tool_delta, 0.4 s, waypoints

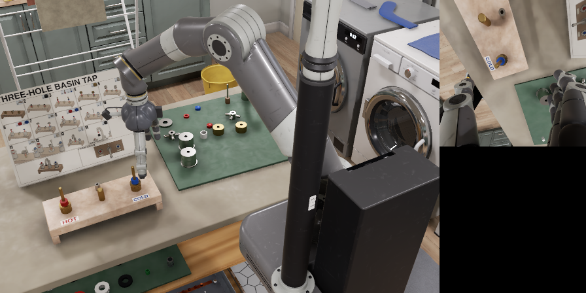R -237 883 1124, 1 100 -3, -4 3 100, 152, tips 0 -93 176, 30 91 177, 0 91 178, -30 91 178. Base. Camera 1054, -1 61 79, 100 2 0

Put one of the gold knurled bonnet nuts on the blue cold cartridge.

R462539509499500496478t500515500i500482500m500483500r500484500 B500500500
